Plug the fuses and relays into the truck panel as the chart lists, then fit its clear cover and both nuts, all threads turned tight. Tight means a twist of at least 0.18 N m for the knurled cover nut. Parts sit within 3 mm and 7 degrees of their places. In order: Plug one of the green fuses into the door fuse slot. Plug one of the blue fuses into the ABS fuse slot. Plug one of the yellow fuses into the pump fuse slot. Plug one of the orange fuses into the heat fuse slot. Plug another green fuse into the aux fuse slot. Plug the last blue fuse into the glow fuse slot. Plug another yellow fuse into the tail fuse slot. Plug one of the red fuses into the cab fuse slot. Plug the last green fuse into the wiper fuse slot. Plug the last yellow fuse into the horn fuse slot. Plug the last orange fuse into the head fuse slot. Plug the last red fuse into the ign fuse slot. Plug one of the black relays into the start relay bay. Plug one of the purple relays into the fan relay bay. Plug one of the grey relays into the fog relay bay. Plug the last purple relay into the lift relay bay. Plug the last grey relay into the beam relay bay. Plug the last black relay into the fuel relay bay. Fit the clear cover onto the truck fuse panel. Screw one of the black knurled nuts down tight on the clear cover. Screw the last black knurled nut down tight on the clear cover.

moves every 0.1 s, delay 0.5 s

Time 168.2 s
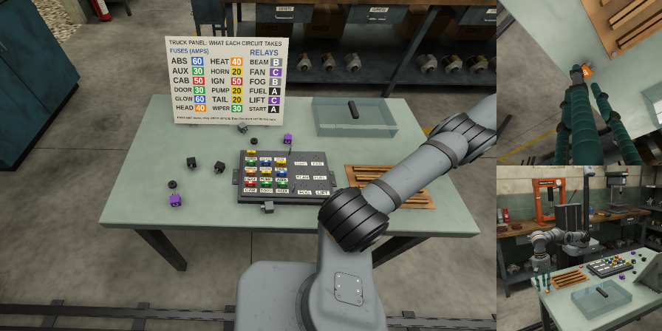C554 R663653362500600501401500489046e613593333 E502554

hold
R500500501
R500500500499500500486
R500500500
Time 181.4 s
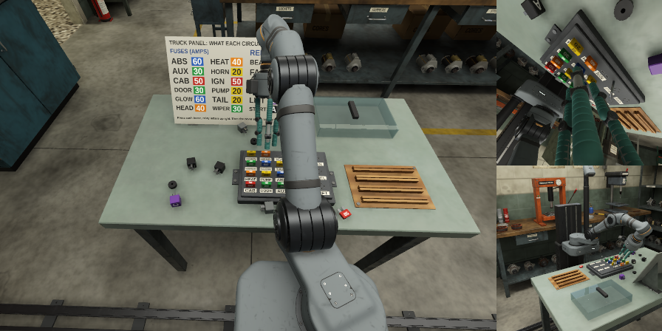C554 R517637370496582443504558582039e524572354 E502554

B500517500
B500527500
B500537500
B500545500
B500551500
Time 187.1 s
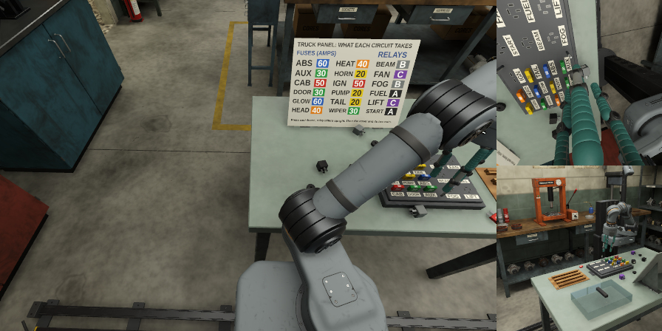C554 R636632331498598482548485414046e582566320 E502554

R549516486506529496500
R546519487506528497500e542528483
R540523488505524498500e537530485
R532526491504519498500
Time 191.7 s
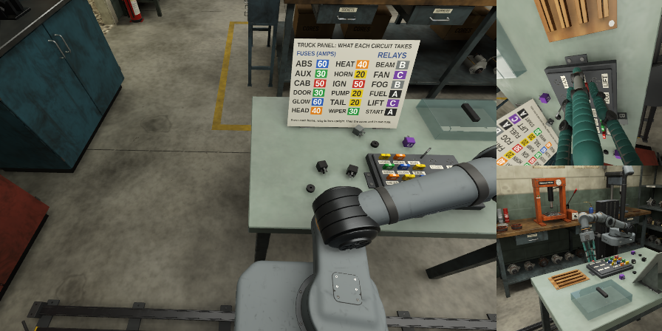C554 R674640342501592540553533422035e616586306 E502554

R487501533512472476500
R487503533513474474500
R486505532513476474500
R488508529511479476500e487517503
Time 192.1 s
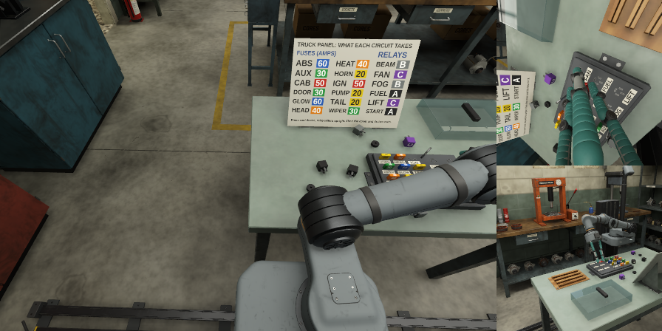C554 R668638357502582557589524462035e609590307 E502554

R491512524509483479500
R494515515506490486500
R497514506503495494500
R499508502501499498500
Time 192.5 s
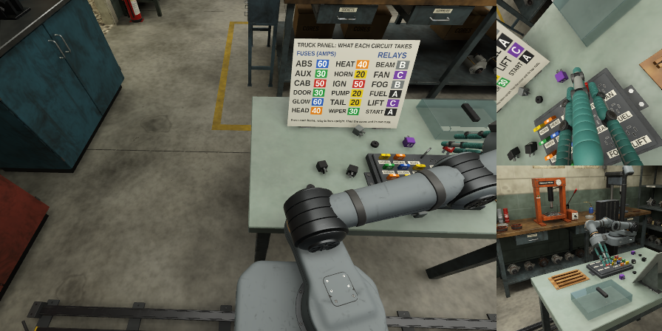C554 R663639371503570572600492504035e603597308 E502554

hold
R499500500
hold
hold
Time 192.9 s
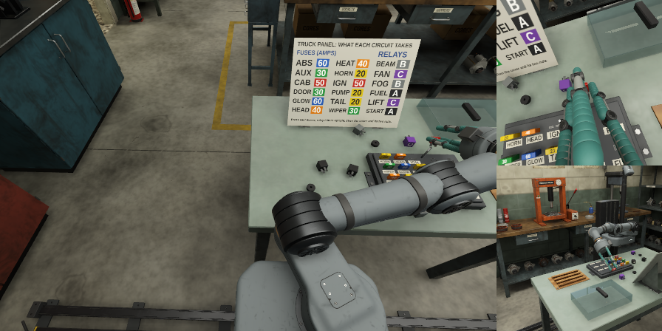C554 R658643381503559581589461525035e599605310 E502554

R500504498
R500507495499500500500
R501510492499501500500
R501510489
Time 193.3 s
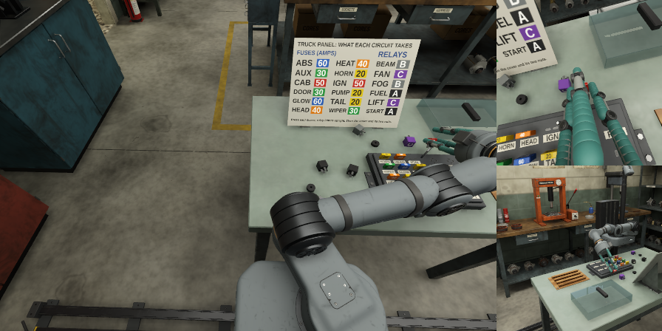C554 R658645381503558581588459526035e598607310 E502554

R500505487499501500500
R500499486
R500497488
R501499490
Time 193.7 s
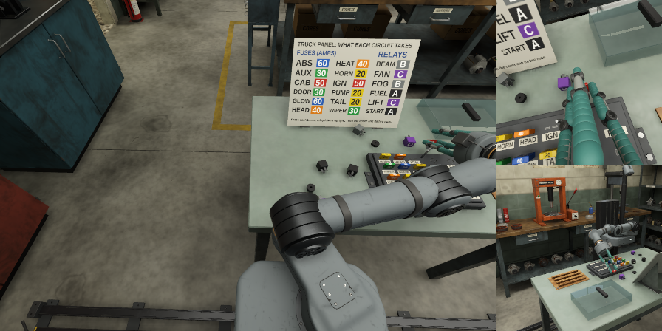C554 R658646380503558581588459526035e598607309 E502554

R501499495
R501499497500500500490
R500495499
R500489500
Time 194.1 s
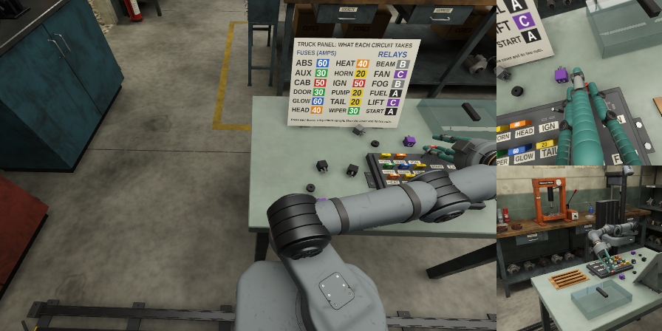C554 R658648376504559581588459525035e597608306 E502554

R500479502
R498471504
R494464503
R489461500
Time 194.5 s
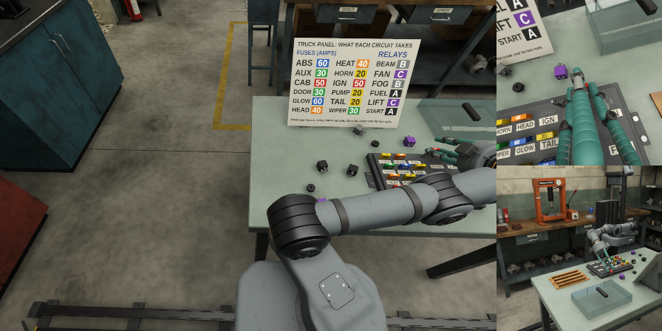C554 R658648373504559581588460525035e597608305 E502554

R481465495
R474474491
R470490487e473496484
R471504486499499500500e475503483
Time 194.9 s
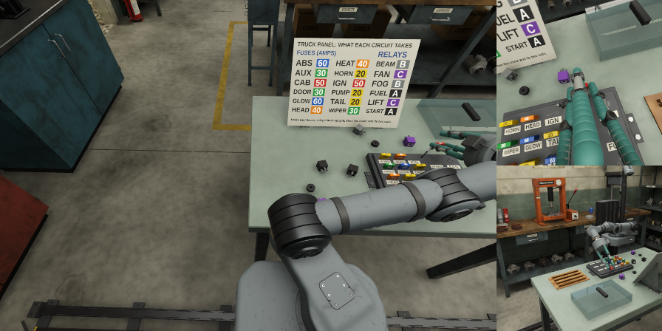C554 R658640374504559581588460525034e597603305 E502554

R480512490
R490513494
R495513497
R496512497
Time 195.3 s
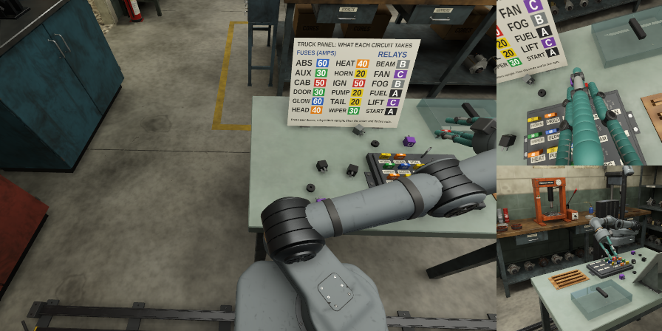C554 R651625372505559581588459525034e590594303 E502554

R496510498e493492496
R497510498e492471498
R495514497e493462500
R495522497e495478500
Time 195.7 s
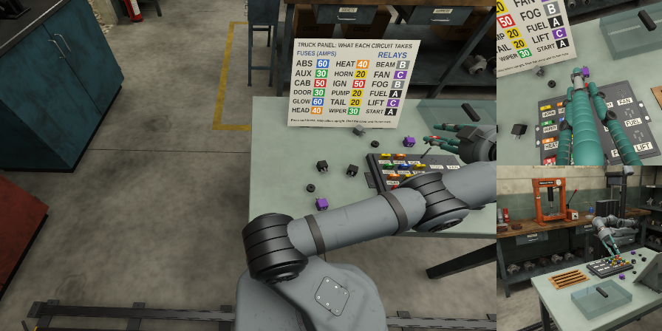C554 R642629368504559580588459525034e582596297 E502554

R496525498
R498519499
R498514502
R500505501
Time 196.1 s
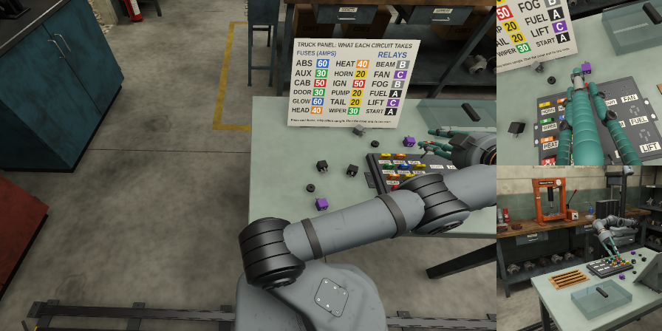C554 R640633367504559581588459526034e580592296 E502554

hold
hold
hold
R499501501500501501500
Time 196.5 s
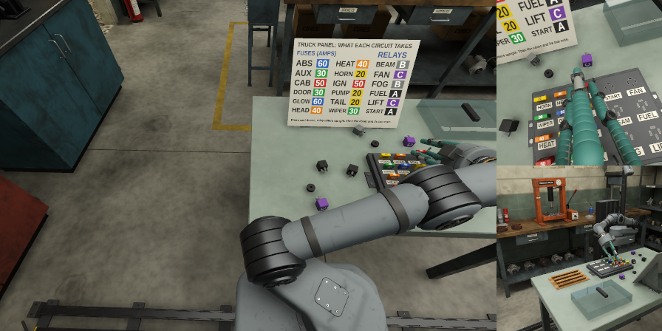C554 R639642366504559580588459526034e579588295 E502554

R499502501
R500505500500500501500
R500507500
R500505500
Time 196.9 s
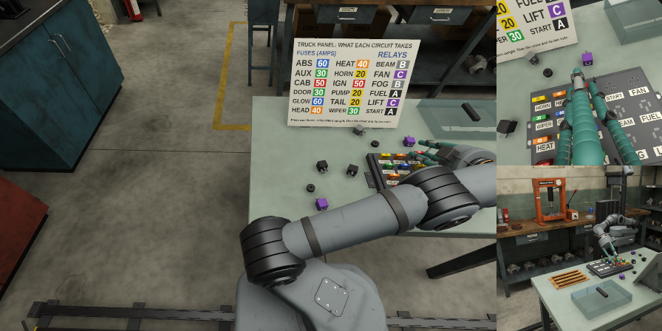C554 R639643366504560580588460526034e579589295 E502554

hold
R500503501499500500500
hold
hold
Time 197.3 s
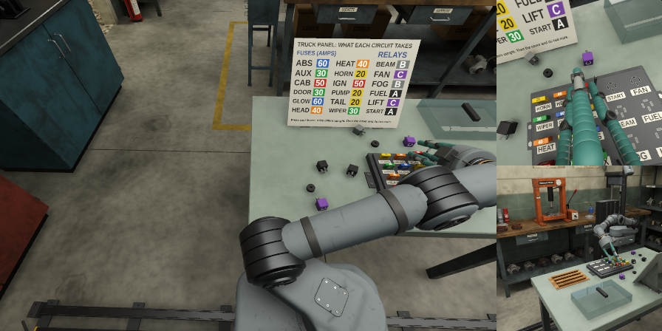C554 R638644366504560580588461525034e579589295 E502554

R500506500
R500509500
R500512500500500500500
R500513501500500500500
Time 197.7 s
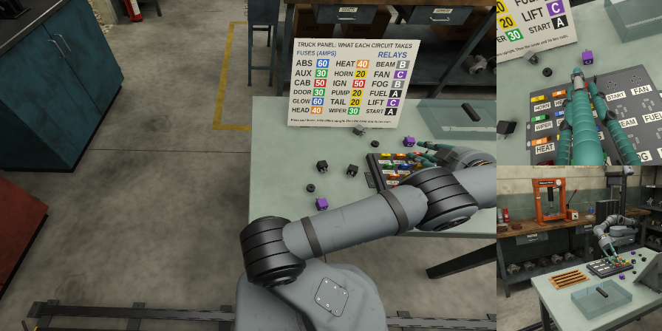C554 R639645366504560580588461525034e579589296 E502554

hold
hold
R500503501
R500500501
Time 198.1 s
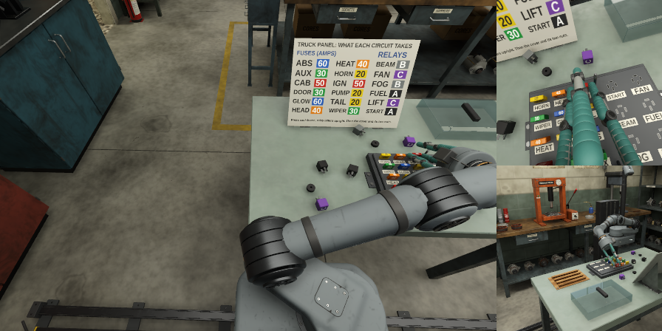C554 R639646366504559580588460525034e579590296 E502554

R500499501
hold
hold
hold
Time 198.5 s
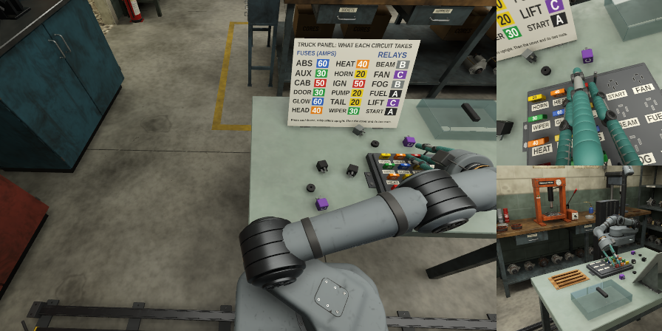C554 R639647366504559581588460525034e580591295 E502554

R500499500500500500510
R499499500501500500505
hold
R500500500
hold
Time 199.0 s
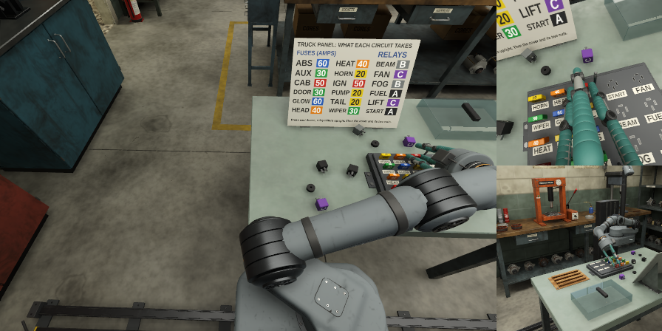C554 R638647366504560580588460525034e579590295 E502554

hold
R501491500
R501481500
R500468500
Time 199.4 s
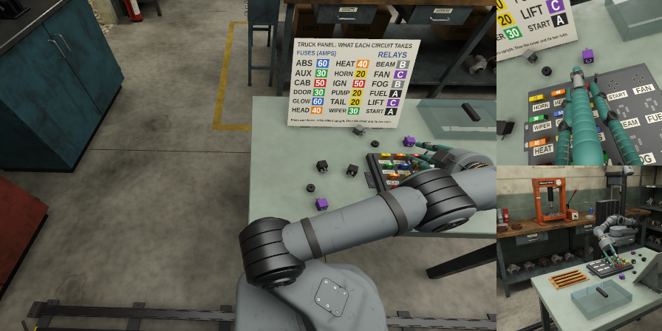C554 R638647366504559581588460525039e579590295 E502554

R500460501499500500500
R500467501
R500481500
R500492500
R500497500
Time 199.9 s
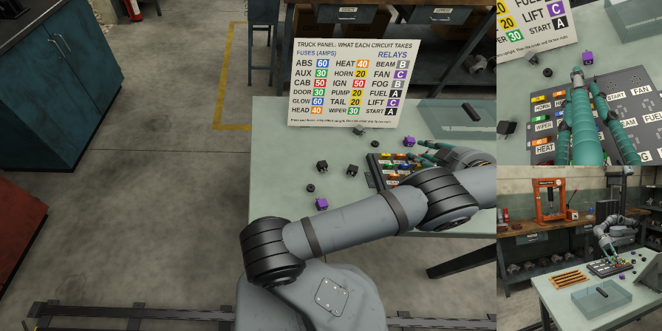C554 R638643366504559581588460525039e579589295 E502554

hold
hold
B500497500
B500490500
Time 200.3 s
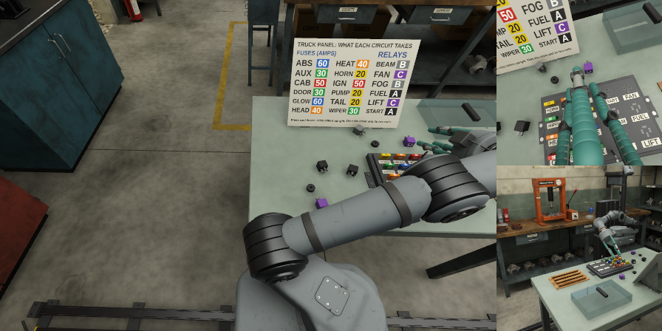C554 R638630366504560580588460525039e578582296 E502554

B500480500
B500469500
B500459500
B500451500
B500444500
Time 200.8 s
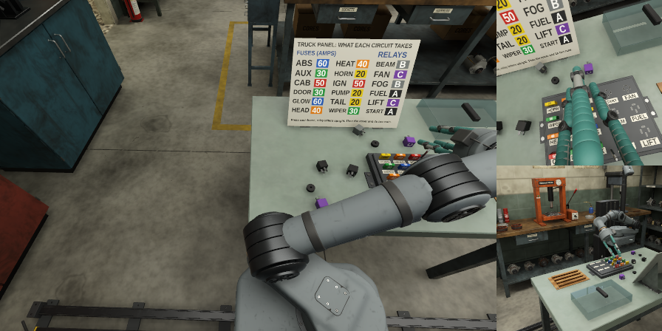C554 R639629366504560580588460525039e578582296 E502554

B500438500
B500435500
B500433500
B500433500
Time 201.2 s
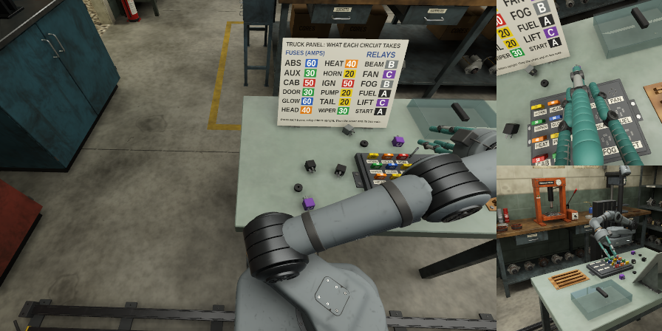C554 R639629366504560580588460525039e578582296 E502554

B501434500
B501437500
B500442500
B499449500
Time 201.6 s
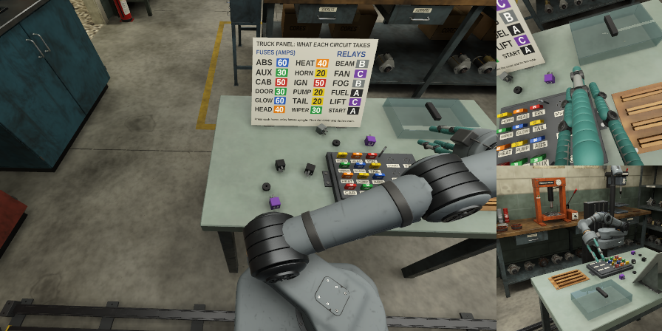C554 R638629366504560580588460525039e578582296 E502554

B500457500
B501466500
B500475500
B500486500
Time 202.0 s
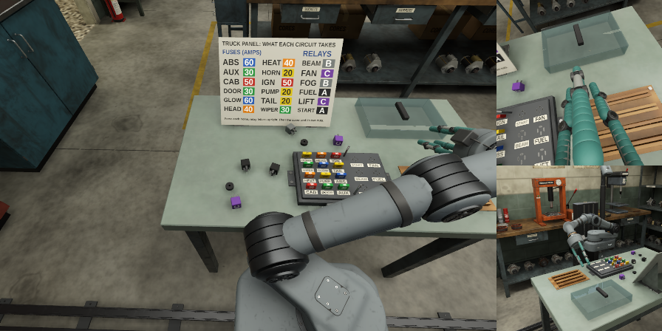C554 R638629366504560580588461525039e577582296 E502554

hold
hold
hold
hold
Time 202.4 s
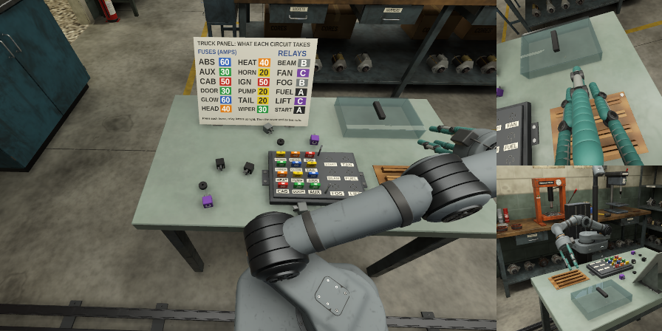C554 R638630366504560580588461525039e577582296 E502554

hold
hold
hold
hold
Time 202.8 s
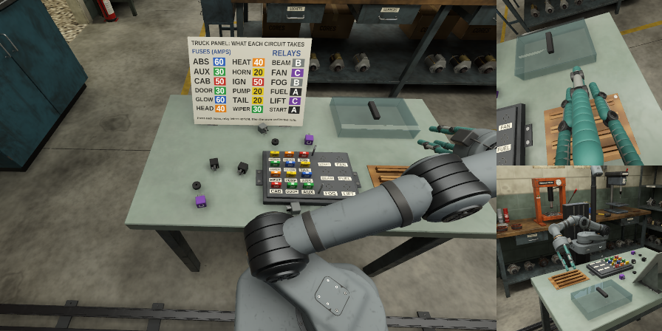C554 R638629366504560580588461525039e578582296 E502554

R495496500499501502507
R488493501497504505500e491484502
R476492501494508511500e480469504
R464493502491511516500e471460506
R456495502489514518500e466456508
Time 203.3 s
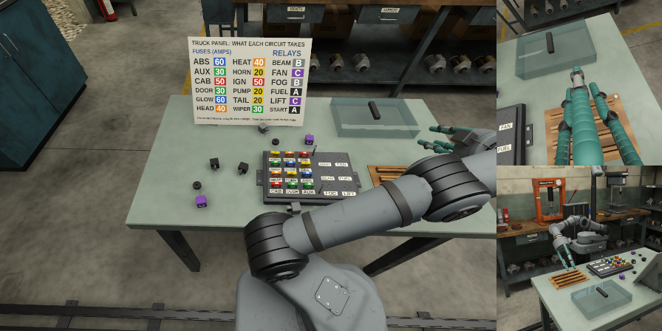C554 R638629366504559580588460525039e578582296 E502554

R452497502487516519500e464459510
R450499501486518520500e464468508
R450500502486518519500
R450501502486519518500
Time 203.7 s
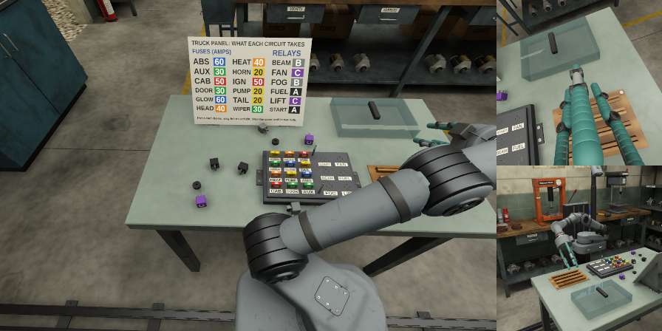C554 R633627366504563578593469521046e573575297 E502554

R451502502486520517500
R451502502486521516500
R451502502486521515500
R450503502486522513500
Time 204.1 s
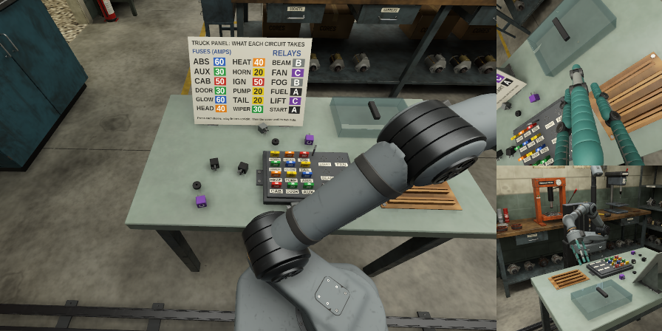C554 R613626367502576565600498499046e557558299 E502554

R450505501486523512500
R450505501486523511500
R451505502486524510500
R451506502486524509500
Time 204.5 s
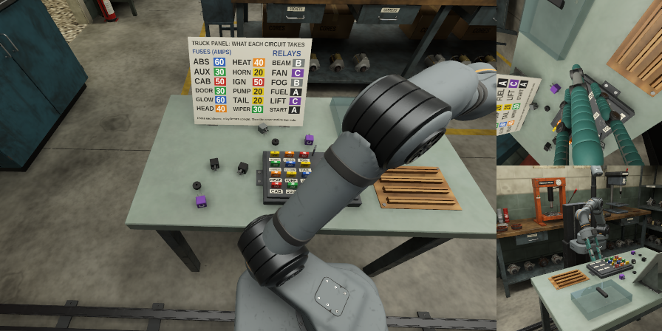C554 R592626368498587549593520468046e544551301 E502554

R450507501485524508500
R450508501485525506500
R451508502486525505500
R451509501486525504500e486511519
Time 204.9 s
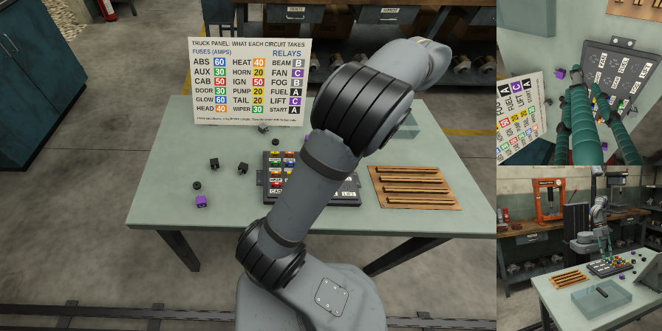C554 R570628369496595532572525435046e533548304 E502554

R451510500486525503500e485514520
R450512500485524501500
R450513500485524500500
R452516499486524499500
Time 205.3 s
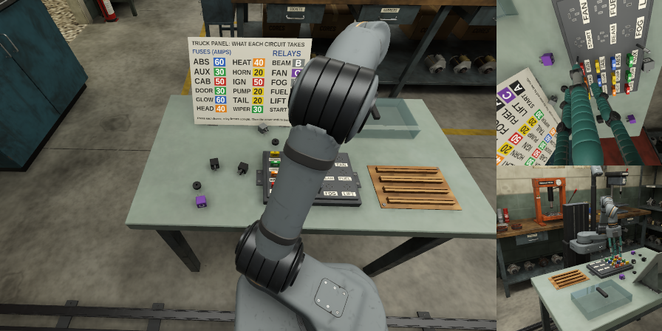C554 R549631370493599512541514410046e526549309 E502554

R453518498486523498500
R457520496488520498500
R466522496490516498500
R478519496494510499500
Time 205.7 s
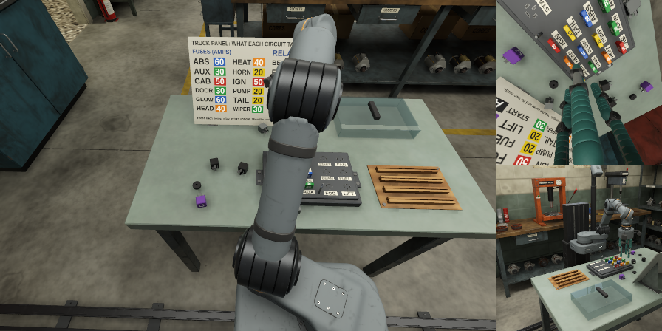C554 R527635370491599494505494400046e520554318 E502554

R489515497498504500500
R496508498500501500500
hold
hold
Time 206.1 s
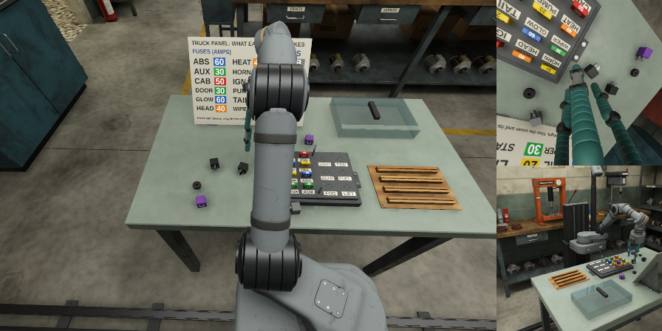C554 R507642369489596476471474408046e512562329 E502554

R500505500
R499510500501501500500
R498515499
R498517497501500500500
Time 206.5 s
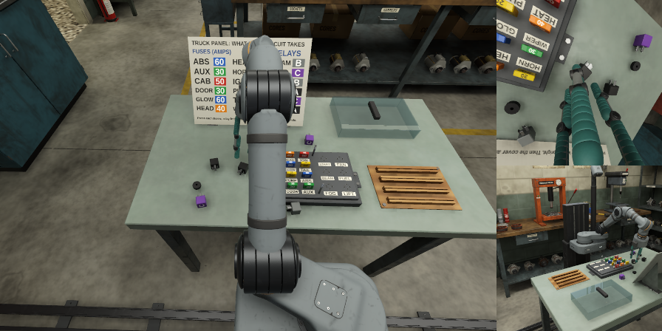C554 R501649368488595471463469413046e509566332 E502554

R498514497
R498509498
R500504499
hold
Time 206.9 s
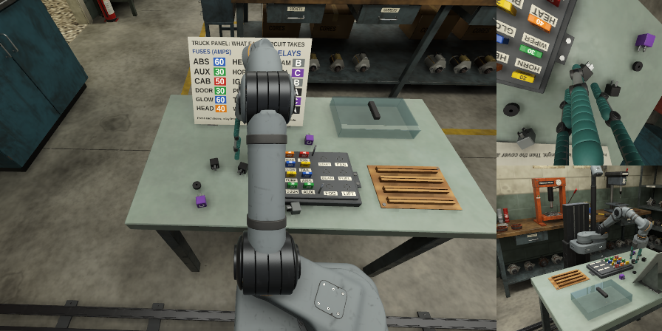C554 R501651368488595472462469413046e509567331 E502554

hold
hold
R500501500500500500484
hold
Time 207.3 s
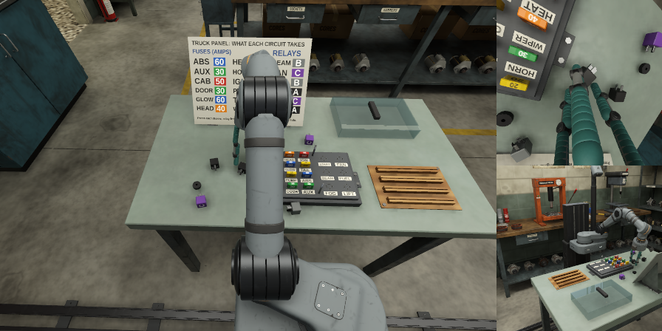C554 R500657367488595472462470413046e508569331 E502554

hold
hold
hold
hold
hold
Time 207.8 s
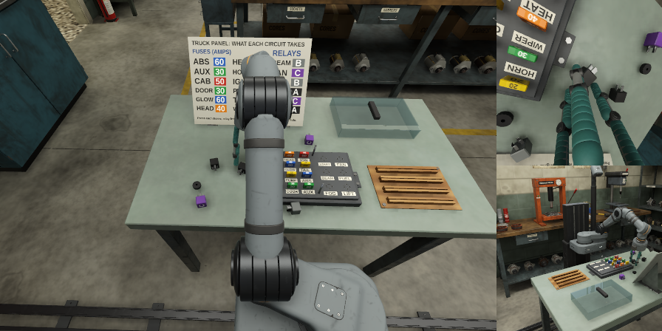C554 R500657367488596473462471412046e508568331 E502554

R500499500500500500506
hold
hold
hold
